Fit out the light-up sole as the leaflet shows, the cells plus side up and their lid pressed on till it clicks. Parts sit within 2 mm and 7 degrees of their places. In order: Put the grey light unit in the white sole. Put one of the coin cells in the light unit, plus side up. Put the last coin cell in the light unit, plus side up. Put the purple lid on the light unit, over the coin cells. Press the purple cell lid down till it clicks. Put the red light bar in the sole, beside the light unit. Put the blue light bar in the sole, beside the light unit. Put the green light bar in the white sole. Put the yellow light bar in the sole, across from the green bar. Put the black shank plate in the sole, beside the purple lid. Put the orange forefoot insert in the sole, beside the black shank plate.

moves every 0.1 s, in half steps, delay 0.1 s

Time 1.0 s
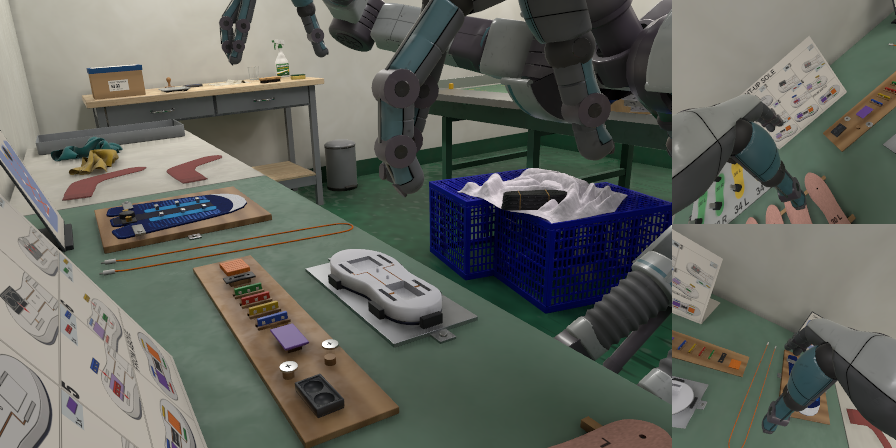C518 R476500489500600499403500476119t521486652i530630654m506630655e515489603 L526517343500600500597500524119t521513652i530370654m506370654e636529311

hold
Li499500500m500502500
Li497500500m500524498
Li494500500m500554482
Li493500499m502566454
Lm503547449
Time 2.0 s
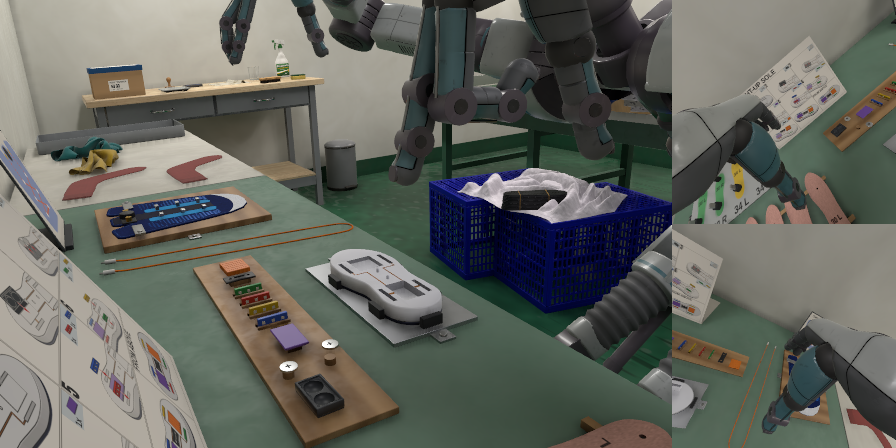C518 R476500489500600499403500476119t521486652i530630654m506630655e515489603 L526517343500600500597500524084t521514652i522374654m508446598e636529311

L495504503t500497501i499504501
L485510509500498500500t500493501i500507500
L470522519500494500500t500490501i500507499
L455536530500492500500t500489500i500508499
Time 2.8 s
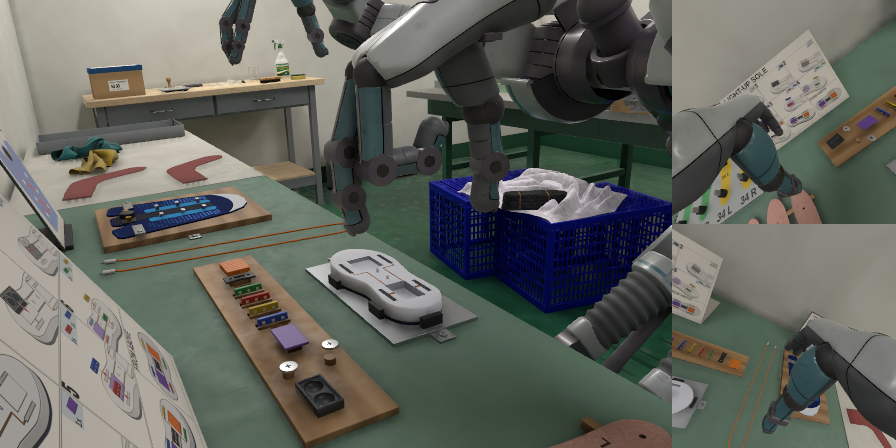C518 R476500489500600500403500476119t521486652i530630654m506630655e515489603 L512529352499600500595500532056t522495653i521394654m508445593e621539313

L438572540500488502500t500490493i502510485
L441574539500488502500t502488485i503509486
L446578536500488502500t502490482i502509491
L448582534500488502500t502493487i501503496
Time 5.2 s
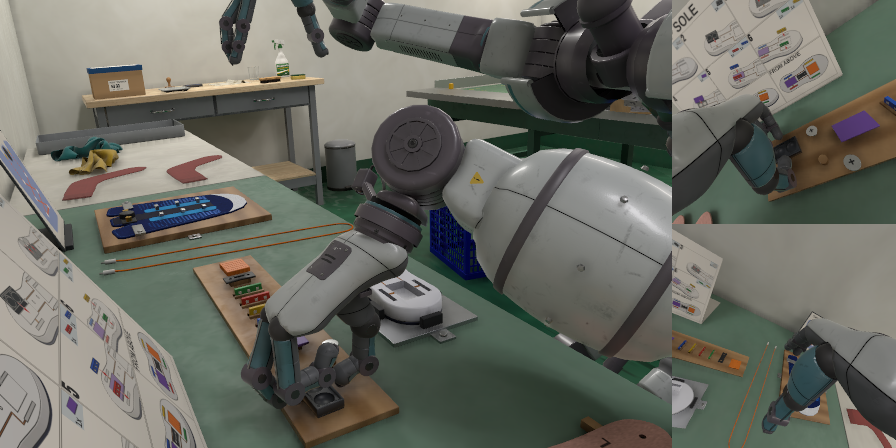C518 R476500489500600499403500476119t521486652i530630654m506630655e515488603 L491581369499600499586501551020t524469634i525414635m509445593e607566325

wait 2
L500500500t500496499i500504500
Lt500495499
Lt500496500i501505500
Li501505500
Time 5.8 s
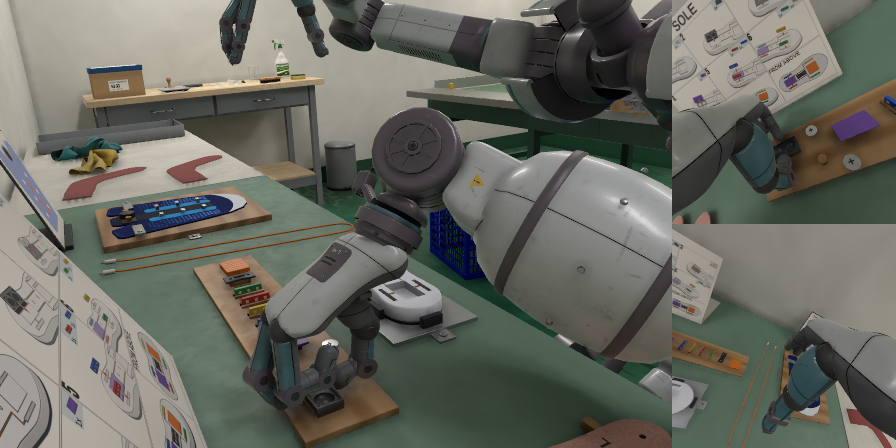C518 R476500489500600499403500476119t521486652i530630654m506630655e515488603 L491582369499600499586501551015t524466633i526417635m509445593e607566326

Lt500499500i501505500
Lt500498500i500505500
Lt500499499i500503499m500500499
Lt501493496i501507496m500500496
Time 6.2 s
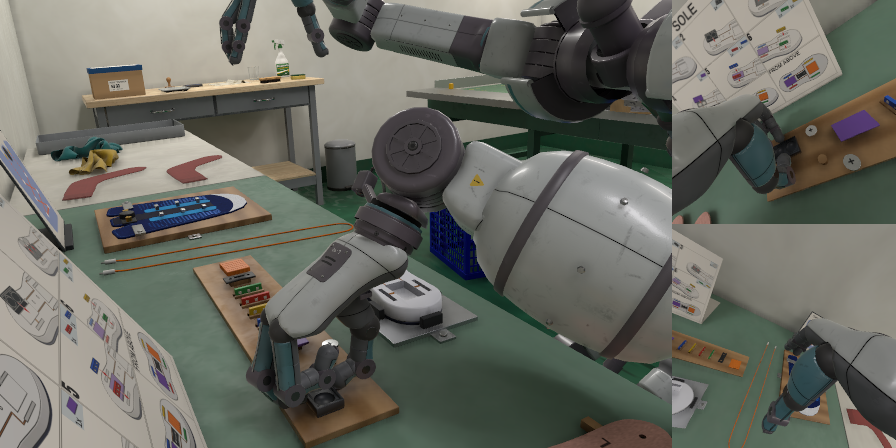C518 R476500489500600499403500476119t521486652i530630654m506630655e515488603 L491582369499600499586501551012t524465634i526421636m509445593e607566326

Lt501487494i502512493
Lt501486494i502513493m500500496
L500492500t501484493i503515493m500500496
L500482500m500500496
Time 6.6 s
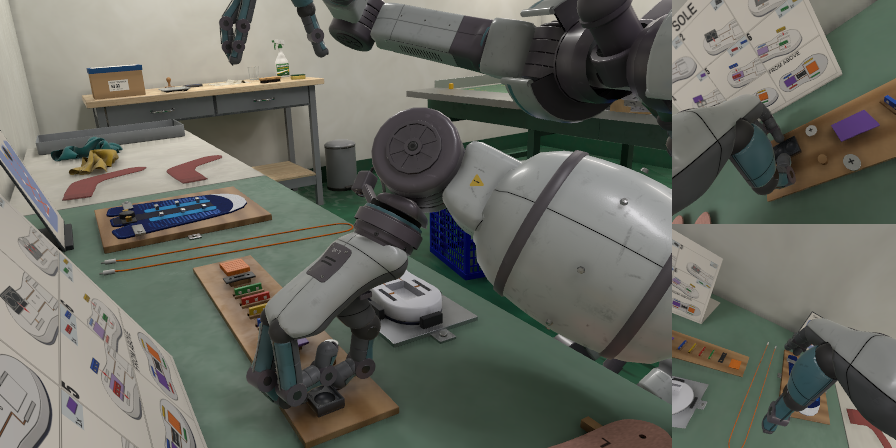C518 R476500489500600499403500476119t521486652i530630654m506630655e515488603 L491582369499600499586501551012t524465633i526421635m509445589e607567326

L501470504m500500496
L505464512m500500496
L517460531e484488496
L530458555502502499500t502484493m500500496
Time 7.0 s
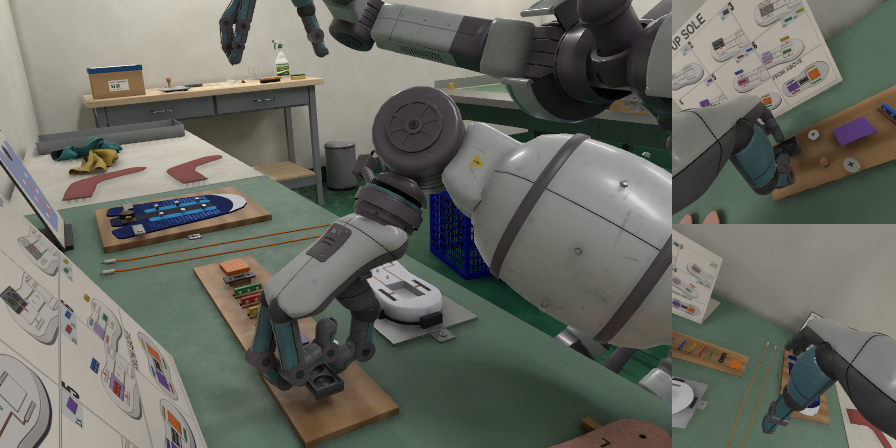C518 R476500489500600499403500476119t521486652i530630654m506630655e515488603 L491576370499600499586501551012t524465633i527421635m509445584e605565325

L540464570502502499500
L544472579502502499500e471500509
L545482583502502499500m500499498e474474498
L545486583502502499500e475446485
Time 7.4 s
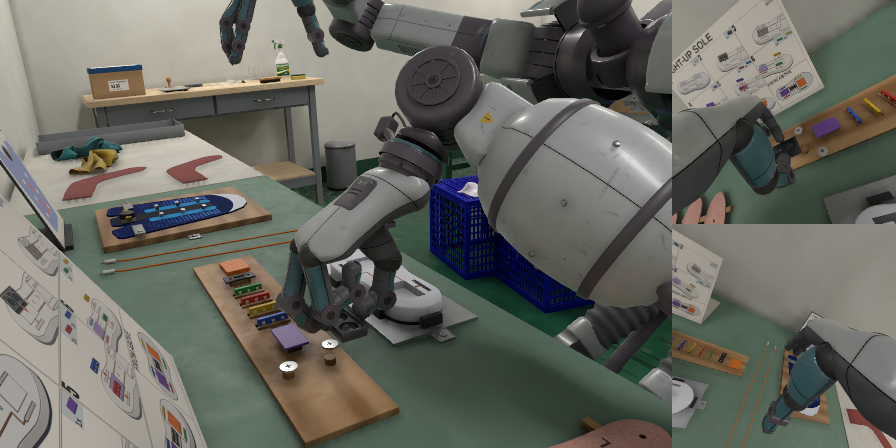C518 R476500489500600499403500476119t521486652i530630654m506630655e515489603 L499569383499600501586500550012t524465634i527421635m509445580e600564326

L547492584502502499500e471436483
L547496584503504497500e466436487
L547500584e458438494
L546504581505502497500e457442500
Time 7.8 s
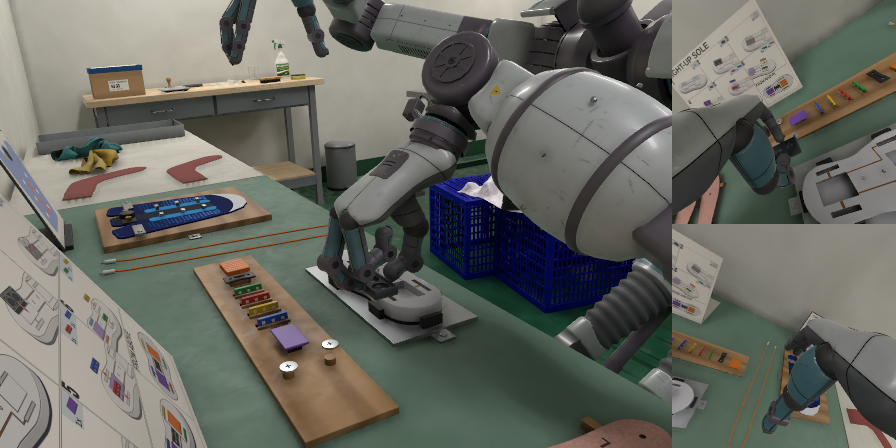C518 R476500489500600500403500476119t521486652i530630654m506630655e515489603 L509567401499600501587500549012t524465634i527421635m509444578e594552324

L538510571e458448502
L526514552e468462502
L513516530502502499500e483476502
L505516512e499484496
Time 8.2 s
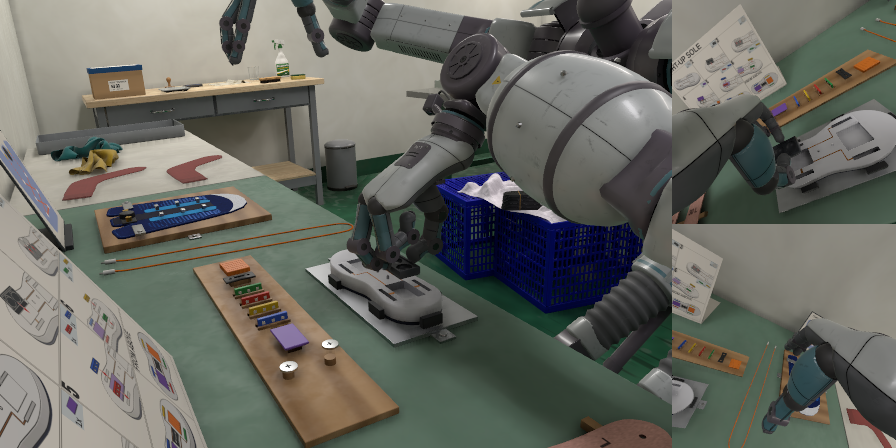C518 R476500489500600499403500476119t521486652i530630654m506630655e515488603 L517569416500600503588499548012t524465634i527421635m509444578e585542324

L502514500e505488495
hold
hold
hold
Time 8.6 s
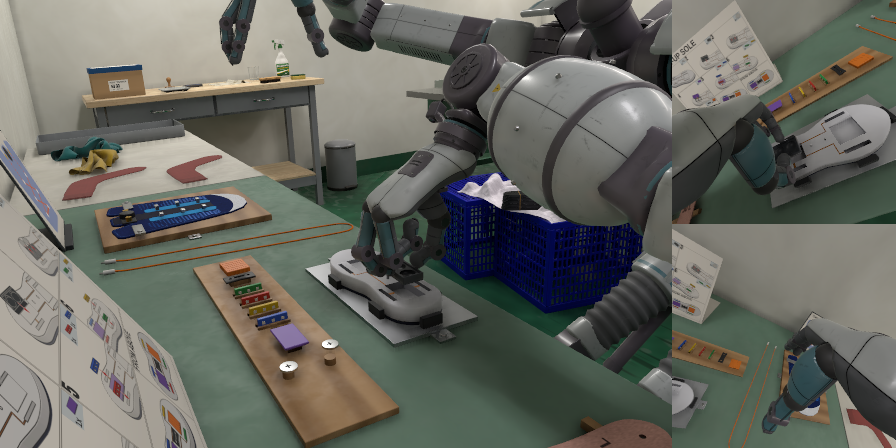C518 R476500489500600499403500476119t521486652i530630654m506630655e515489603 L518571417501600503588498547012t524465634i527421635m509444578e585539323

hold
L500510500502494500500
L502518499502488500500
L502518499
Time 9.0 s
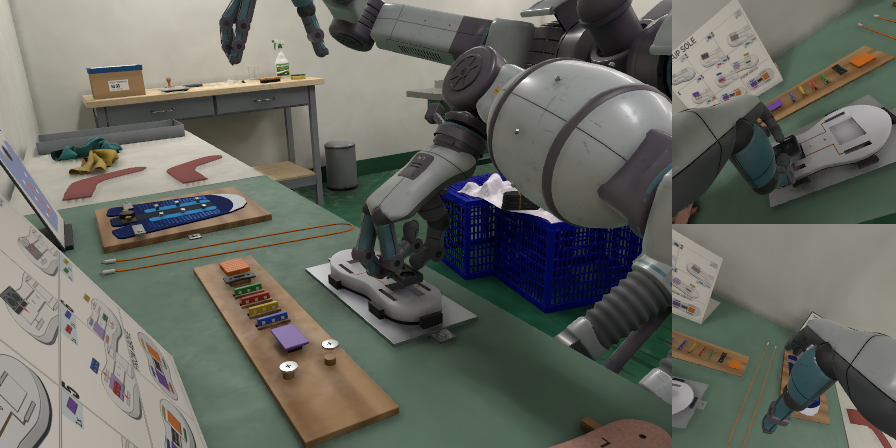C518 R476500489500600499403500476119t521486652i530630654m506630655e515489603 L518572417500600504587498549012t524465634i527421635m509444578e585540324

L500514500500496500500
L500510500
hold
hold
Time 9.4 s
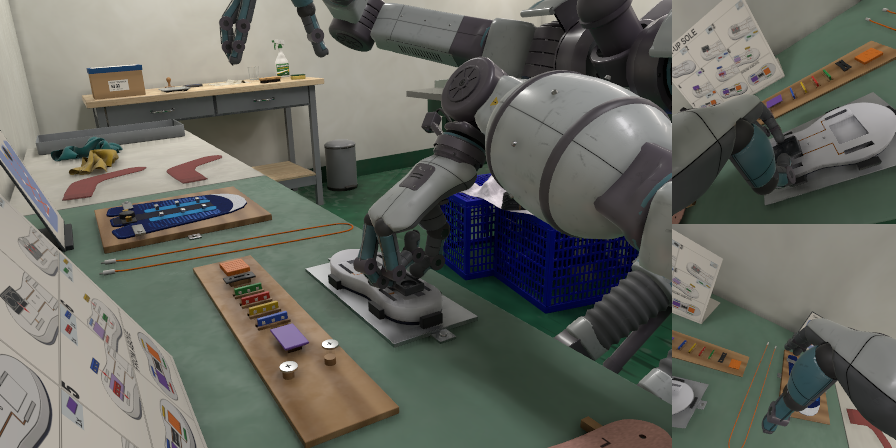C518 R476500489500600499403500476119t521486652i530630654m506630655e515489603 L518575417500600504585497552012t524465634i527421635m509444578e585542324

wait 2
L500502500
hold
L500504500
L500506500
L500508500
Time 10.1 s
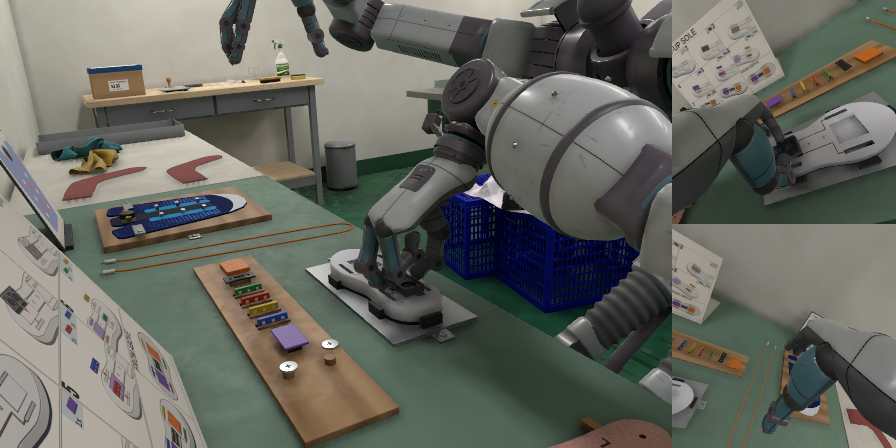C518 R476500489500600499403500476119t521486652i530630654m506630655e515489603 L518576417500600504585497552012t524465634i527421635m509444578e585543324

L500508500
L500508498
L500508498
L500506500
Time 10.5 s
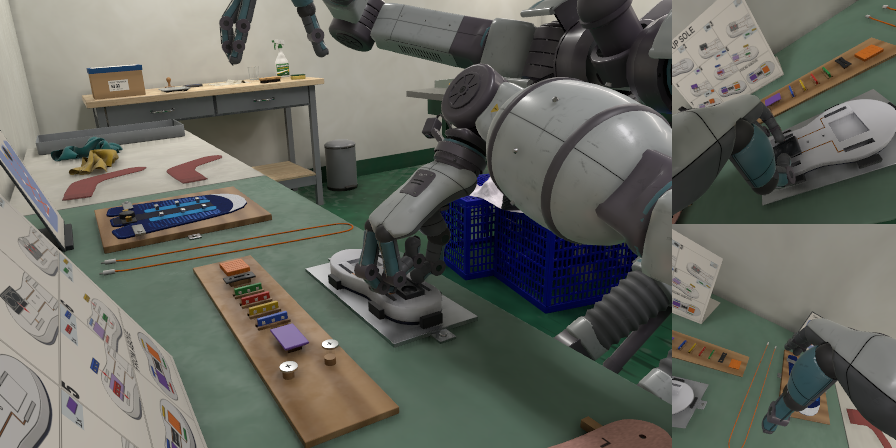C518 R476500489500600499403500476119t521486652i530630654m506630655e515489603 L518577417500600504585497552013t524465634i527421635m509444578e586543324

hold
hold
Lt502492497i501508497
Lt501500500i500501500
Lt500501500i500499500
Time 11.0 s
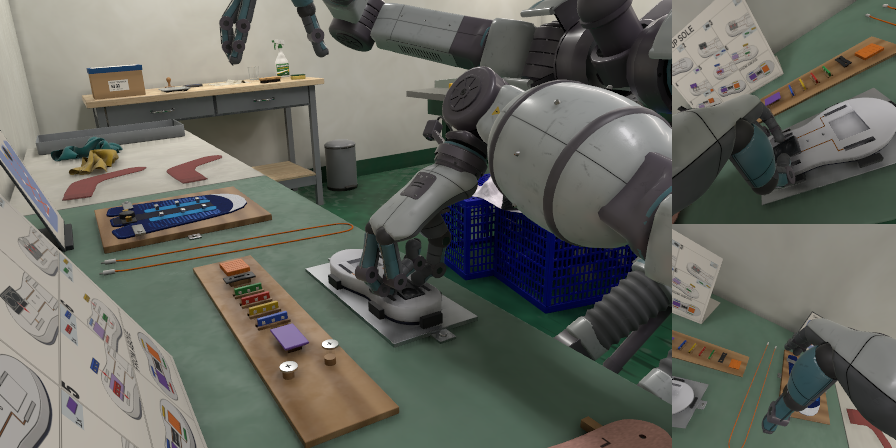C518 R476500489500600499403500476119t521486652i530630654m506630655e515489603 L518578417500600504585497552012t524465634i527421635m509444578e586544324

hold
L500498500t500502500i500498500
L500496500t500502500i500498500
L500486500i499497500m500501505
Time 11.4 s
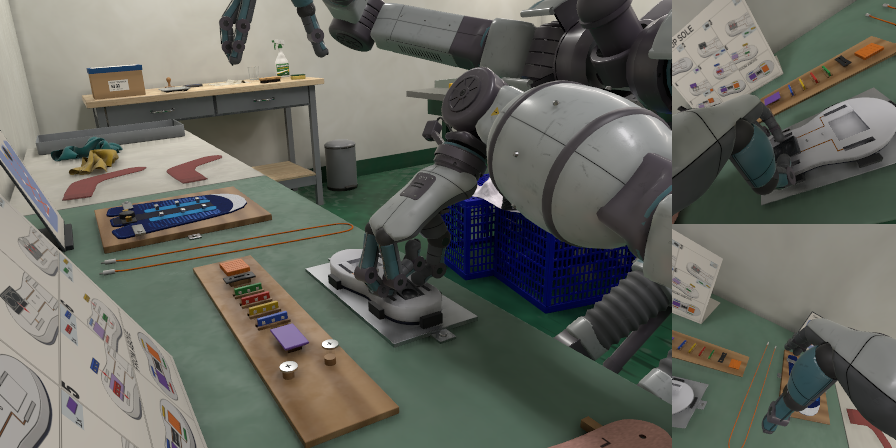C518 R476500489500600499403500476119t521486652i530630654m506630655e515489603 L518578417500600504585497552014t524466634i527420635m509444578e586544324

L498478500t500500499m500502509
L495478495500510500500t500499500m500502509
L490484489500522502500m500500508
L481488479500536502500m500499506e557472469
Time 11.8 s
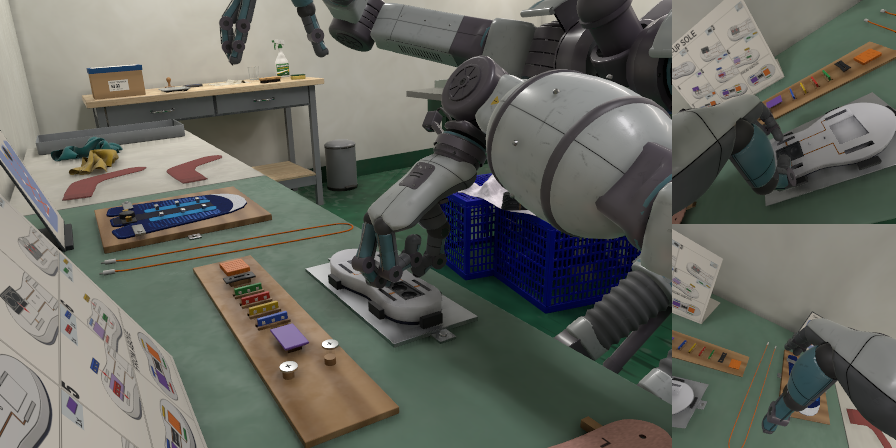C518 R476500489500600499403500476119t521486652i530630654m506630655e515489603 L518574417500600504587497550016t524467633i526417636m509446587e586542324

L470492472500548502500e573468465
L465496468500554502500e576472467
L463498466501556502500e572478475
L463498466501556502500e565478477
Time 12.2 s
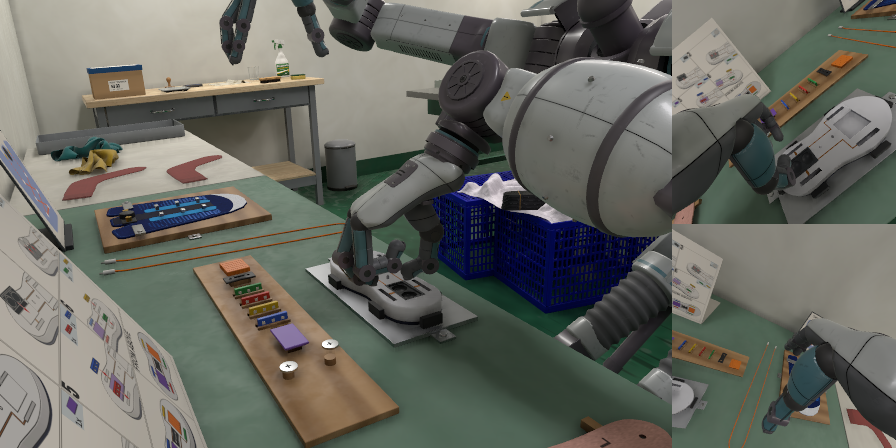C518 R476500489500600499403499476119t521486652i530630654m506630655e515488603 L512572412501600503598499520015t524467633i526417636m509445592e599536318

L461498466501556504500
L461500466501556504500
L461502466501556504500
L462504464501556504500
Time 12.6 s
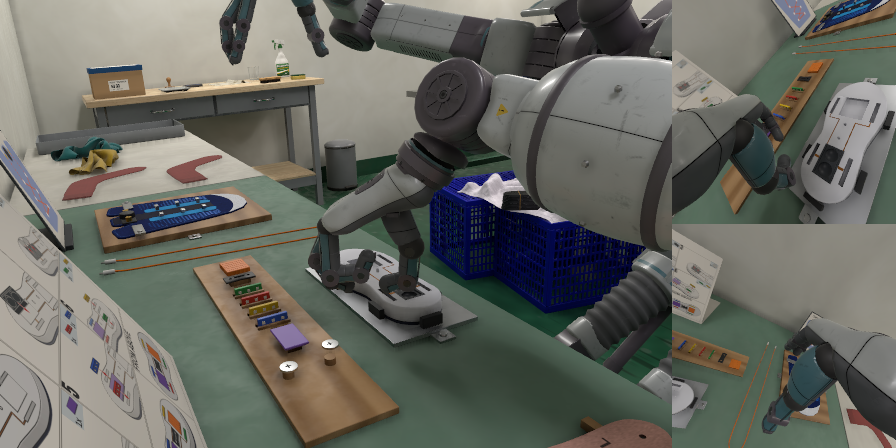C518 R476500489500600499403499476119t521486652i530630654m506630655e515488603 L504572405500600502598500479015t524467633i526417636m509445592e608533314

L463506466501556502500
L463508468501554502500
L464512470501552502500
L475514477500542502500e478508507
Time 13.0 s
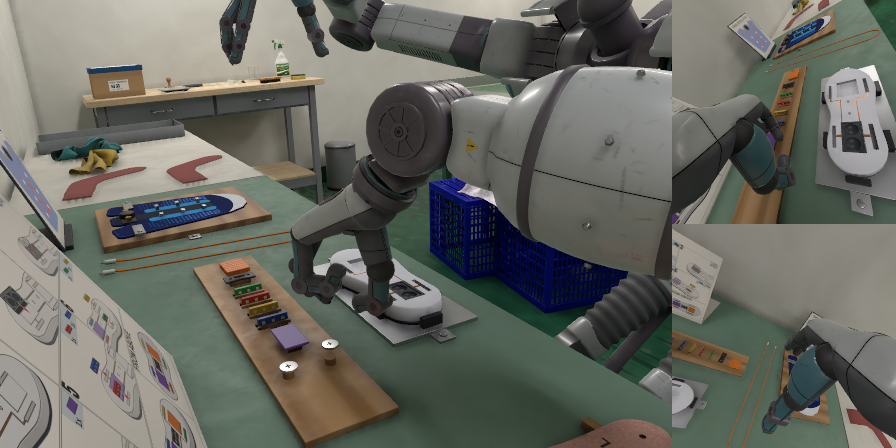C518 R476500489500600499403499476119t521486652i530630654m506630655e515488603 L496573398499600502581502441015t524467633i526417636m509445592e609533314

L485516486500530502500e484506504
L493516494500516502500e489504503
L499516498498506500500
L500508500
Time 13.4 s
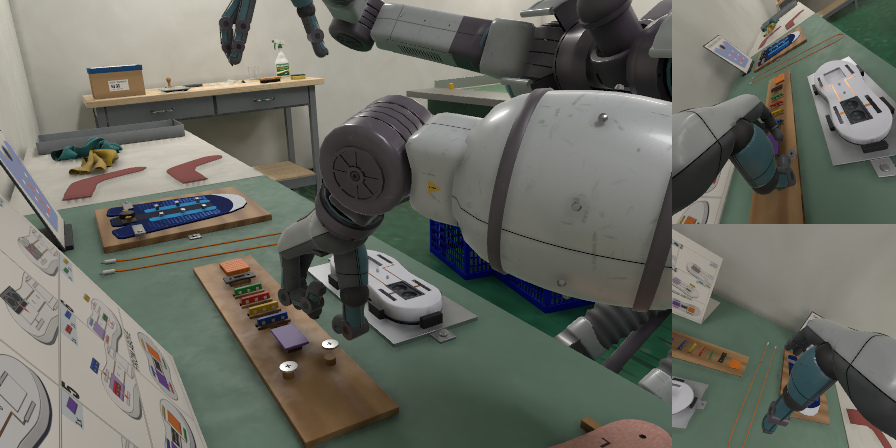C518 R476500489500600499403500476119t521486652i530630654m506630655e515489603 L492577394498600503565503424015t524467633i526417636m509445592e605535315

L500504500500500500500
hold
hold
L500512502t500498500i500502500
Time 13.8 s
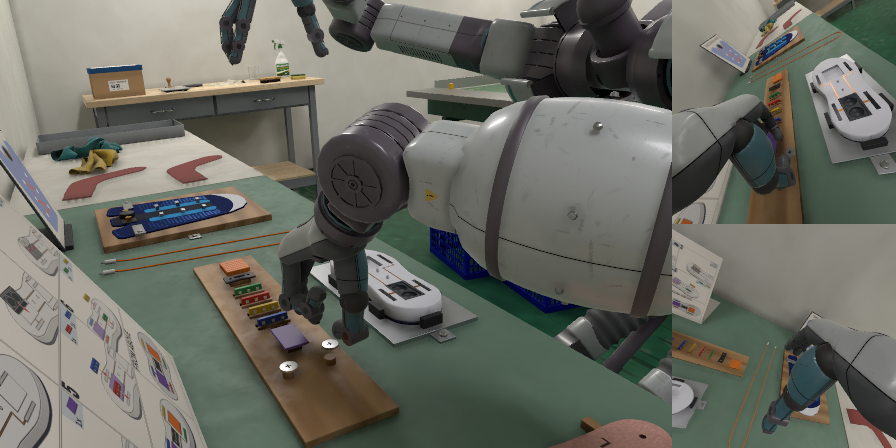C518 R476500489500600499403500476119t521486652i530630654m506630655e515489603 L492578394498600502565503424015t524467633i526417636m509445592e605535316

L500522502t500499500i500501500
L500526502498498500500t501493497i501507497m500500499
L500518500t500499500i500502500m500500501
L500512500t500499500i500502500
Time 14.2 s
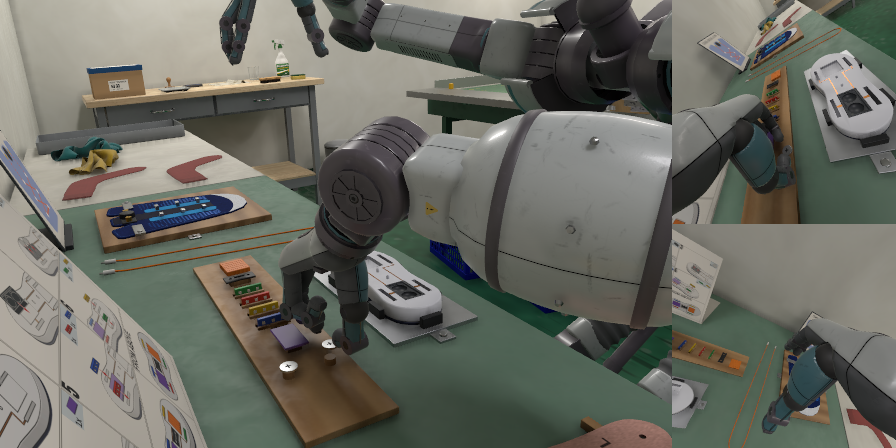C518 R476500489500600499403500476119t521486652i530630654m506630655e515489603 L492581394499600502565502424012t524465633i526420635m509445592e605536316

L500508500t500492497i501508497m500500498
Lt500501500i500499500m499500500
Lt500502501
Lm500500501
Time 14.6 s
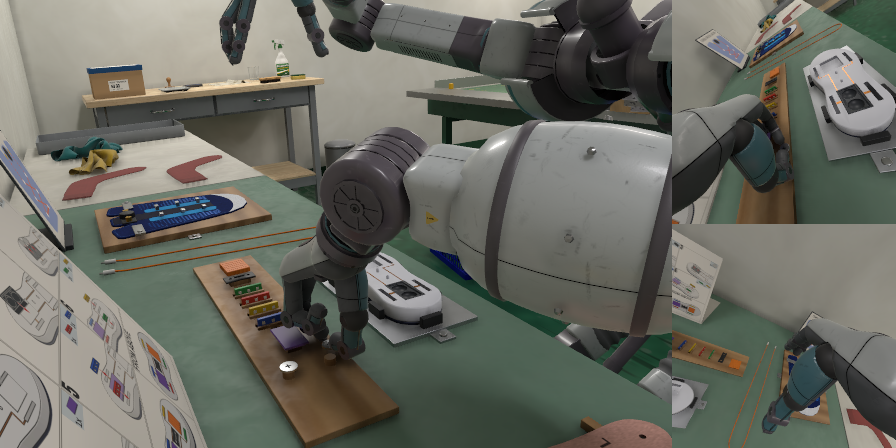C518 R476500489500600499403500476119t521486652i530630654m506630655e515489603 L492583395499600501565502424003t524459631i527426633m509445592e605537316

hold
Lt500498500i500501500
Lt500494500i500504500
hold
Li501504500
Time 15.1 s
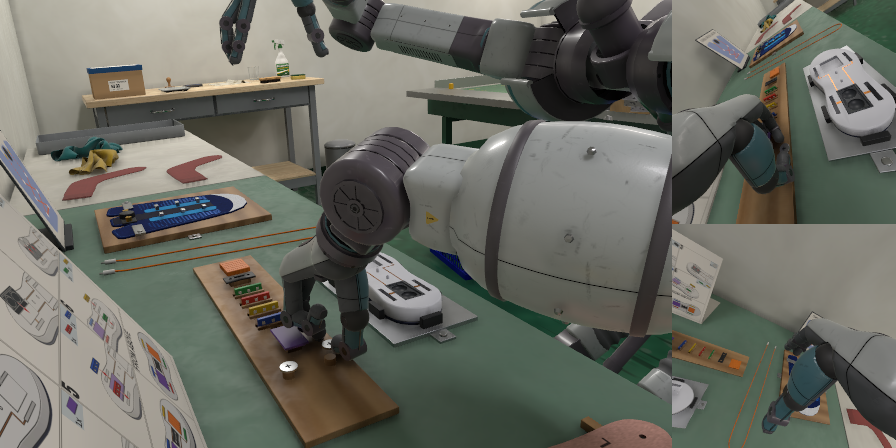C518 R476500489500600499403500476119t521486652i530630654m506630655e515489603 L492583395499600501565502424007t524461633i526422635m509445593e605537316

Lt500498500i501504500
Lt500498500i501504500
Lt500501499i500501499
Lt500499498i500502498m500500496
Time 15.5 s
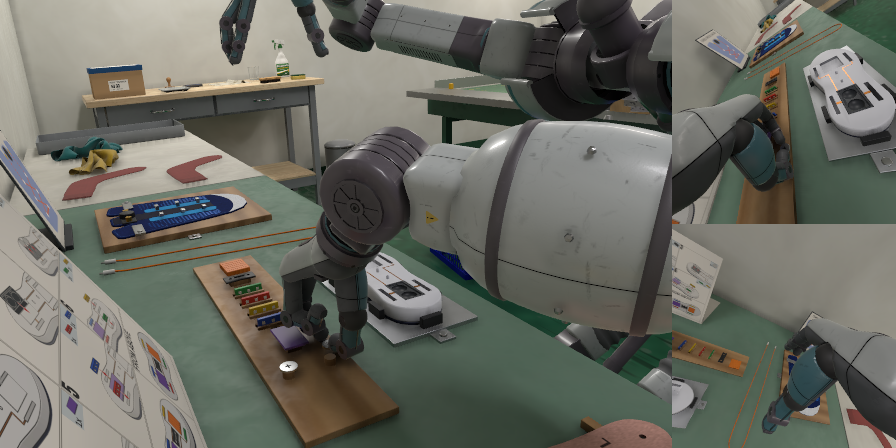C518 R476500489500600499403500476119t521486652i530630654m506630655e515489603 L492583395499600501565502424003t524458634i527425636m509445593e605537316

L500500500
L500488500t500496499i500503500m500500496
L500480500m500500496
L500484500m500500496
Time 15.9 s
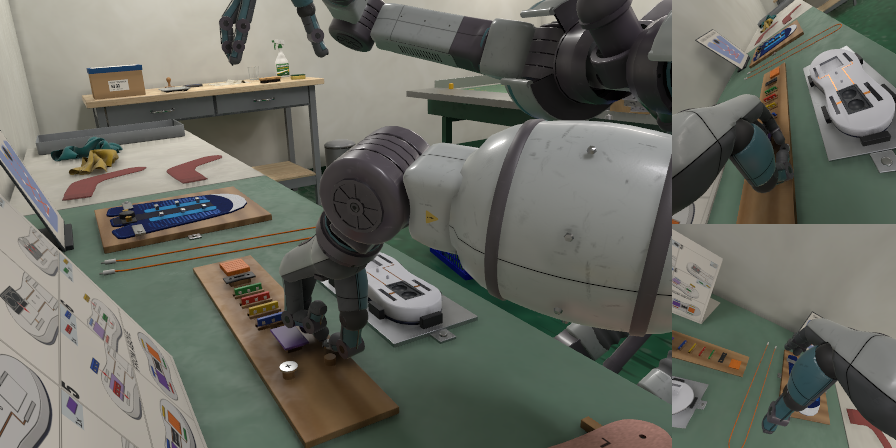C518 R476500489500600499403500476119t521486652i530630654m506630655e515489603 L492582395499600501565502424003t524459633i527426635m509445589e605537316

Li501504498m500500496
Lm500500496
L500500500
R500498500 L500498500
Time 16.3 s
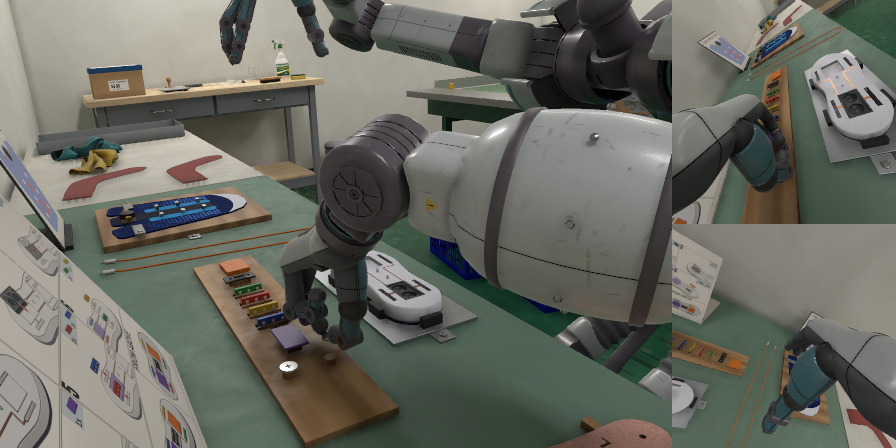C518 R476500489500600499403500476119t521486652i530630654m506630655e515489603 L492580395499600501565502424003t524458633i527426636m509445583e605536316

R502490500e491508494 L500488500e501508504
R502474500e485510486 L500474500500500502500t501496498m500499499e501516511
R502458500e484502482 L500460500e500514515
R502448500e486492480 L500450502e496508516
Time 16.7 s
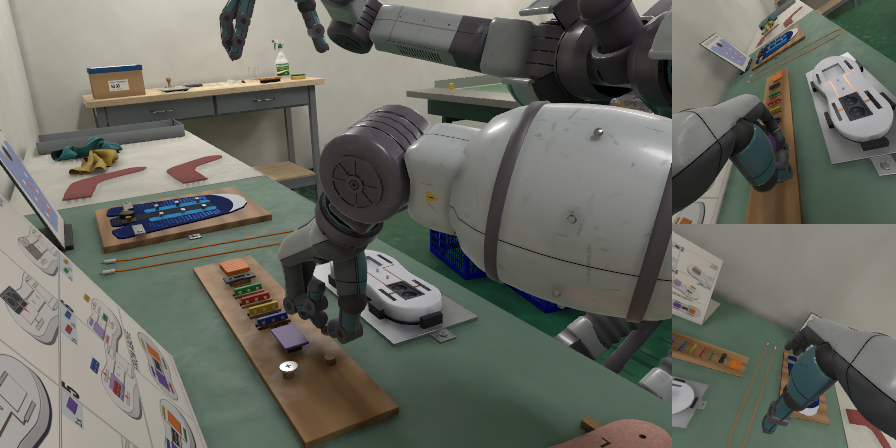C518 R476497489500600499403499476119t521486652i530630654m506630655e513490602 L492577394498600501565502424003t524458633i527426636m509445582e605538317

R500450500e490484483 L500448500e496498516
R500456500e493478486 L500454500e497492514
R500460498500500502500e496476491 L498460500e497488512
R500464500e498476491 L500464502e497488512
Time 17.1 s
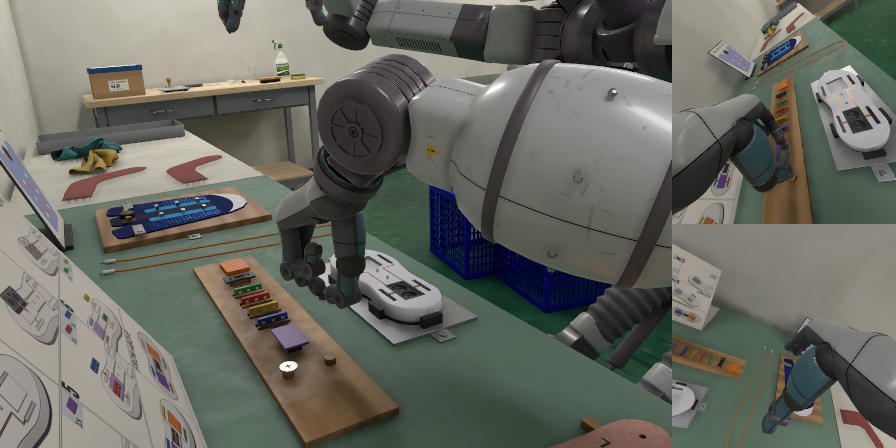C518 R477487489500600499403499476119t521486652i530630654m506630655e511487598 L492567394497600501565503424003t524458633i527426636m509444581e605538320

R498464500e498474491 L500464502e497486512
R498462500e496474491 L500464500e499486512
R498464500e496476491 L500464500e499490514
R498474500500500498500e498480493 L502474500e500496516
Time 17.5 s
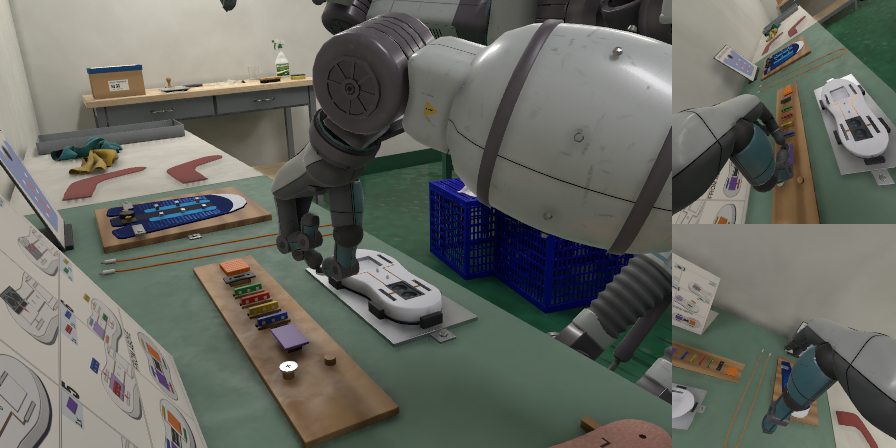C518 R477480489499600499403499476119t521486652i530630654m506630655e510481596 L492560394498600501565503424003t524458633i527426636m509444581e604535322

Re498494493 L502490500500500498500e498508516
R498500500 Le500514510
hold
L498498500
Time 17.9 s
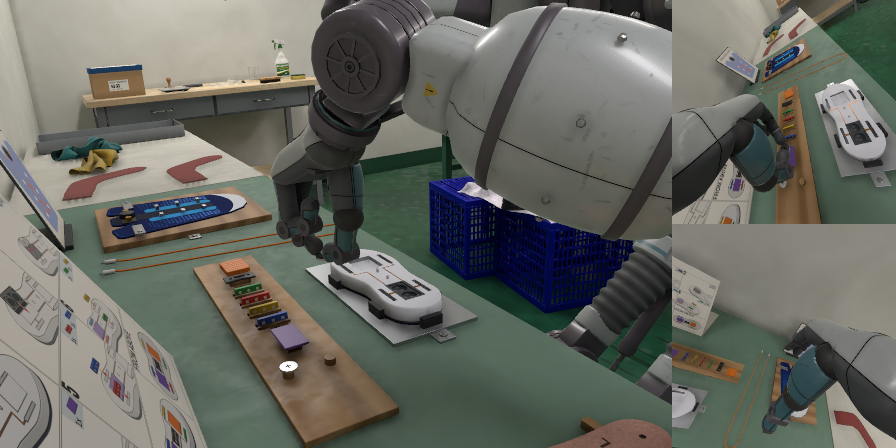C518 R476475489500600499403500476119t521486652i530630654m506630655e510480595 L492555395498600502565503424003t524458633i527426636m509444581e604536325

hold
hold
L503500505500496500500
L508502508500488500500
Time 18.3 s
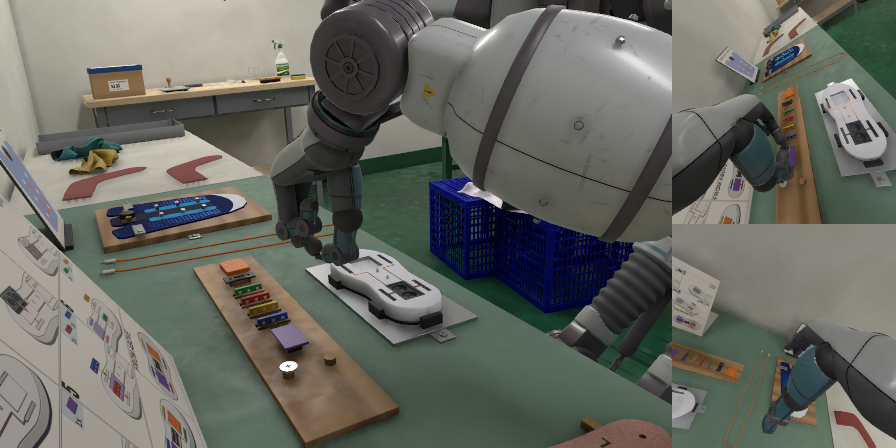C518 R476475489500600499403500476119t521486652i530630654m506630655e510480595 L492555395498600502565502424003t524458633i527426636m509444581e604536325

L518506517500476500500
L529510526500466500500
L535514533500456500500
L538516538500450502500
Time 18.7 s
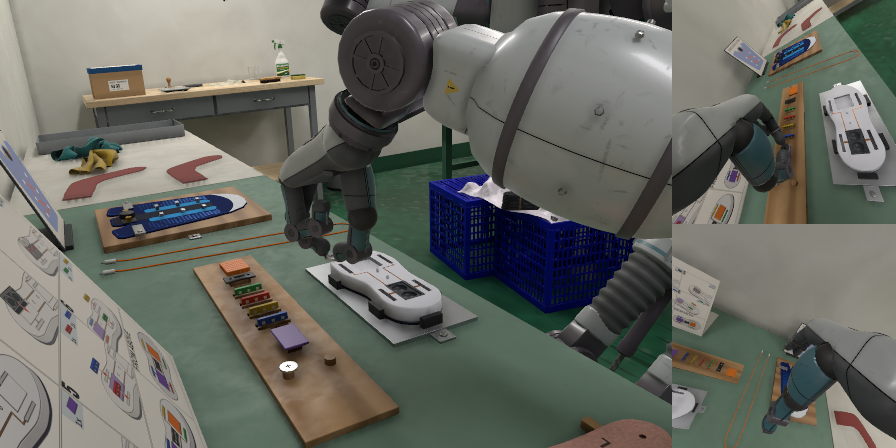C518 R476475489500600499403500476119t521486652i530630654m506630655e510480595 L496557398499600501577502436003t524458633i527426636m509444581e608536324

L539520541500448502500
L539520541500446500500
L539522541500446500500
L539522541500446500500
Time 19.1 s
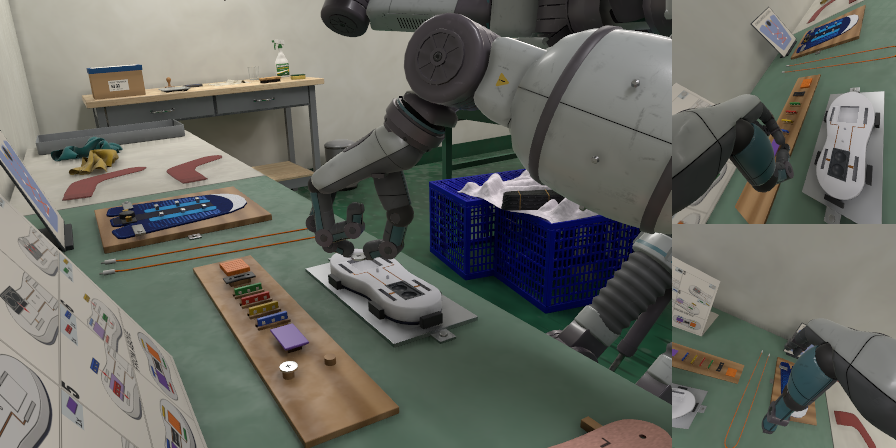C518 R476475489500600499403500476119t521486652i530630654m506630655e510480595 L504561406498600501595502469003t524458633i527426636m509444581e613539324

L538524538498446500500
L536528538498446500500
L534532537498446500500e458556545
L533534535499448498500
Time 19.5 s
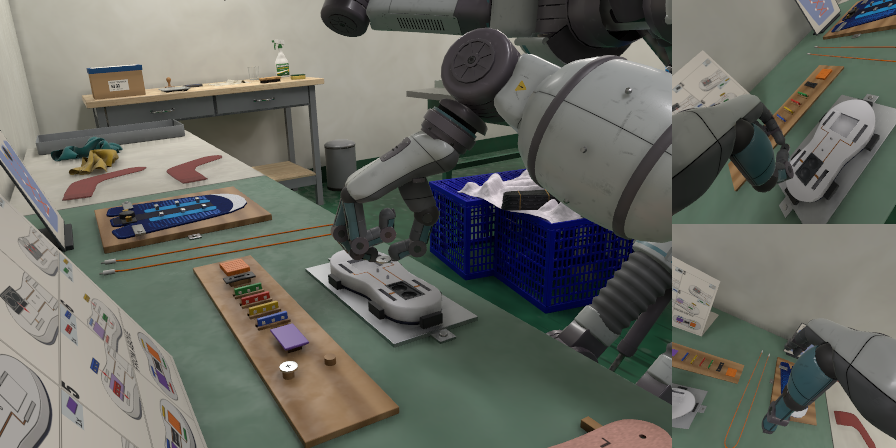C518 R476475489500600499403500476119t521486652i530630654m506630655e510479595 L512566414497600500600503509003t524458633i527426636m509444581e609549331

L523530524499458498500
L513528514499468498500
L506526508498482500500
L501522502
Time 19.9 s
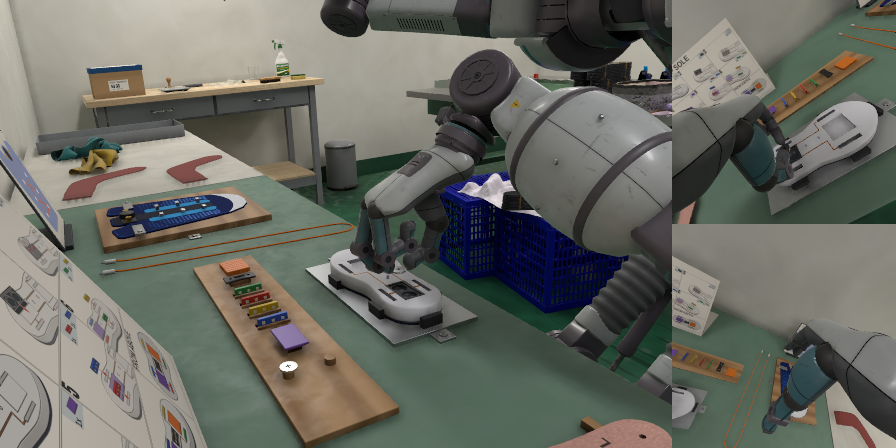C518 R476475489500600499403500476119t521486652i530630654m506630655e510479595 L517572419497600500593502538003t524458633i527426636m509444581e603560340

L500512500499498498500
hold
hold
hold
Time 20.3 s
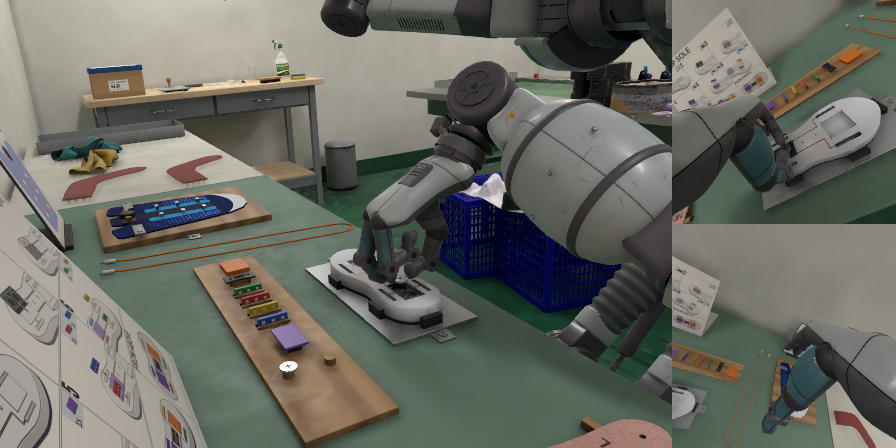C518 R476475489500600499403499476119t521486652i530630654m506630655e510479595 L517575420498600499590502543003t524458633i527426636m509444581e602562341

L498508500
L498514500500500502500
L500514500t501497499i501505498
L500506500
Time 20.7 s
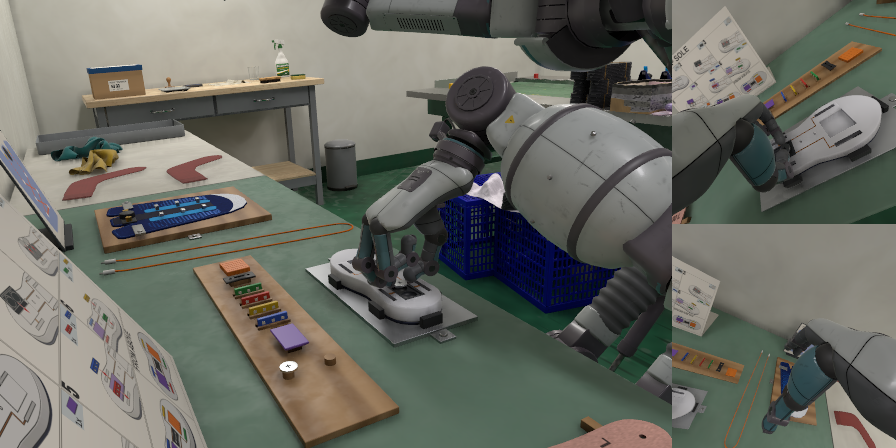C518 R476475489500600499403500476119t521486652i530630654m506630655e510480595 L517577420498600499590502543003t524458633i527426636m509444581e603562341

L500504500
hold
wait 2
Lt500498499i500502499
Lt500499500i500501500
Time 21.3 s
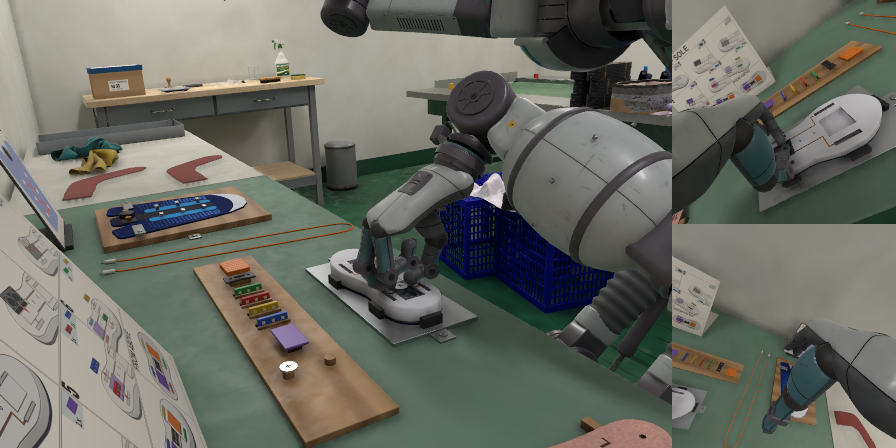C518 R476475489500600499403500476119t521486652i530630654m506630655e510480595 L517578420498600499590503543003t525459634i527426636m509444581e604562341

Lt500501500i500499500
L500498500
L500488500t500502500i500498500
L499476498t500504500i499495500m500501505
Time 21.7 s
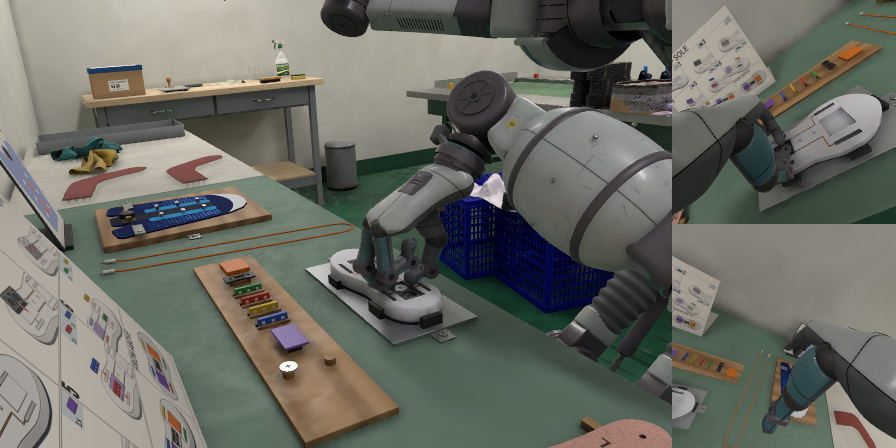C518 R476475489500600499403500476119t521486652i530630654m506630655e510480595 L517578420498600499590503543004t525459634i527426636m509444581e604562341

L489474487i499495500m500501508
L474476473m500501509e491476485
L456482452m500500506
L442484434m500500504
